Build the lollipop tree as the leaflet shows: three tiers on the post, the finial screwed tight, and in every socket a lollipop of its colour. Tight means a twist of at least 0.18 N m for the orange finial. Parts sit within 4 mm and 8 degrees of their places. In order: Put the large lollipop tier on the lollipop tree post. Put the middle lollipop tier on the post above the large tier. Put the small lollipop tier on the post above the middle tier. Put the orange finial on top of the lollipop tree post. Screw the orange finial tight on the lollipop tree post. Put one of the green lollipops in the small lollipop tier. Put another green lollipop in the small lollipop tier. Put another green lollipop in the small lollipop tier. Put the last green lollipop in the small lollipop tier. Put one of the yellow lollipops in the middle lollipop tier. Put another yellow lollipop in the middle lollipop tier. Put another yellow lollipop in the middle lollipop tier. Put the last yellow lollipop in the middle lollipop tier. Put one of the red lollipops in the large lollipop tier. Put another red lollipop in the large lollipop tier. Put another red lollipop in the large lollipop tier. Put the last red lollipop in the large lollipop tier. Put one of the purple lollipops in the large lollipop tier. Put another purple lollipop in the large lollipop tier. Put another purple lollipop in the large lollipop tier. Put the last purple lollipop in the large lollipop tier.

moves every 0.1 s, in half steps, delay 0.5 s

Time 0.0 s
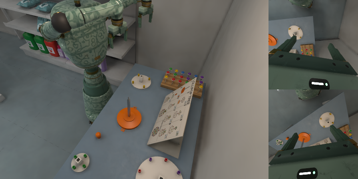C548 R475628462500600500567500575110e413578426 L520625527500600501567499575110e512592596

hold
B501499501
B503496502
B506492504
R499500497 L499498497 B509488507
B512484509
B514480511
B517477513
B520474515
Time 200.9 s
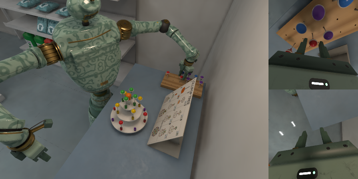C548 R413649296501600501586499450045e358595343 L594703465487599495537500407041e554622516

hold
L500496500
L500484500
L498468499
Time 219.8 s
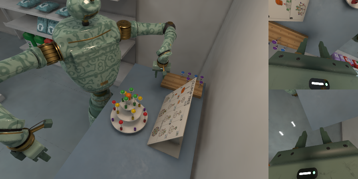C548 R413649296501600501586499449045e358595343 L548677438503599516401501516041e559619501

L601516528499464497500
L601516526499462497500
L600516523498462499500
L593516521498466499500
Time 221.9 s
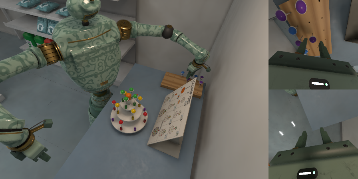C548 R413649296501600501586499450045e358595343 L607696460492599511419500441041e558625500

hold
L500498500500498500482
hold
hold
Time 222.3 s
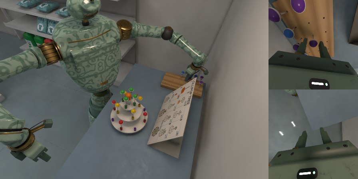C548 R413649296501600501586499450045e358595343 L606703461492599511419500441041e558628500

hold
L500492500
L500476500
L498454499
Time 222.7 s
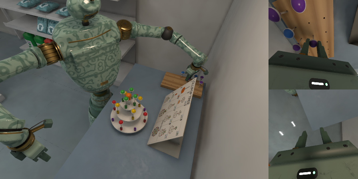C548 R413649296501600501586499449045e358595343 L606703461492599511420500440026e558628500

L494430498
L484420486500502500500
L468424470
L451434453501502503500
L439444440501502503500
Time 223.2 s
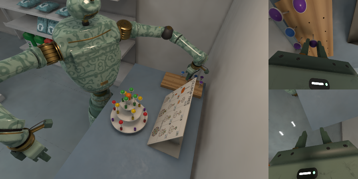C548 R413649296501600501586499449045e358595343 L607699460492599511420500440026e558627501

L430454430499504502500e504482482
L425462426e508482473
Re499494504 L423468425499504502500
L423472424
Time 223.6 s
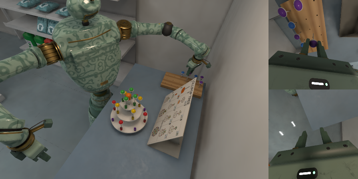C548 R413649296501600501586499449045e358595343 L602683455493599510419500441026e558622504

L424474422499504502500
R499500502 L424478422499506502500
L426478422499506502500
L426480422498506499500
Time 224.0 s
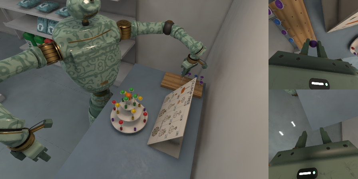C548 R413650296501600501586499449045e359595343 L587674440493599510418500443026e559618501

L427482420497506501500
L427482420497506501500
L428484421497506501500
L427484419497506501500
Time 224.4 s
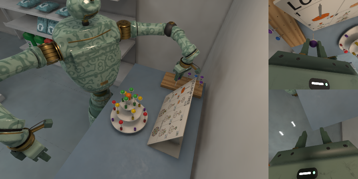C548 R413649296501600501586499449045e359594344 L570668422493599510416499446026e560615490

L427486419497506501500
L427490420498506499500
L427494420498506499500
L427500419497508501500
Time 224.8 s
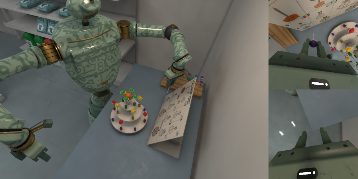C548 R413649296501600501586499450045e359594344 L554665405493599509414499450026e559613475

L427506419496508501500
L427514420496508501500
L426522422496508501500
L426530427496508501500
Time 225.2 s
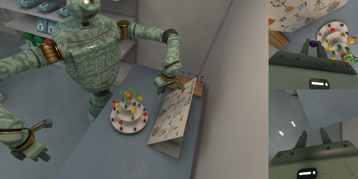C548 R413649296501600501586499449045e359594344 L538662387494599509411499454026e554611456

L427542436496506501500e437522439
L434556447496506501500
L448568467
L465576490497502501500
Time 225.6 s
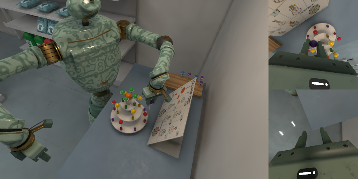C548 R413649296501600501586499449045e359594344 L522664369494599508409497459026e543612438

L484568503
L494554504
L499532504
L501512503
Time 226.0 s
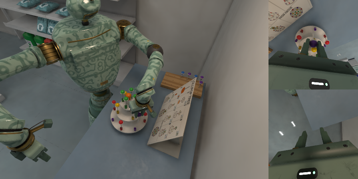C548 R413649296501600501586499449045e359593344 L507674355494600507407497464026e529617424

hold
hold
hold
L501504504501500498500
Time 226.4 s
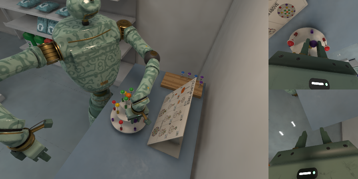C548 R414649296501600501586499450045e359593344 L504688355493600506407496465026e525626422

L502510507
L502514505
L501516503
L499518502
L499520502
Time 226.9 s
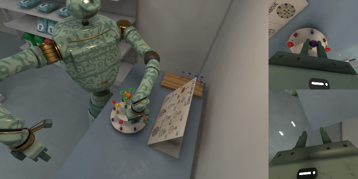C548 R413649296501600501586499449045e359593344 L504689355494600506407496465026e526627423

L500518500
L500514500
hold
hold
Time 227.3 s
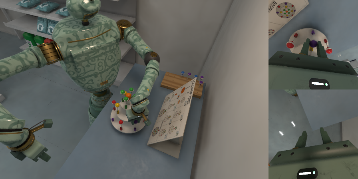C548 R413649296501600501586499449045e359593344 L504692356494600506406497465026e526629423

L499502502500500500515
hold
L500502500
hold
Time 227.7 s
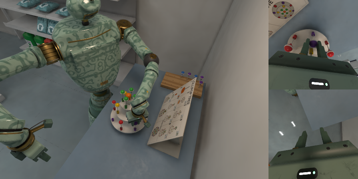C548 R413649296501600501586499450045e359593344 L504696356494600506406497465026e525631423

L500498500
L502484501
L504464499
L506434500
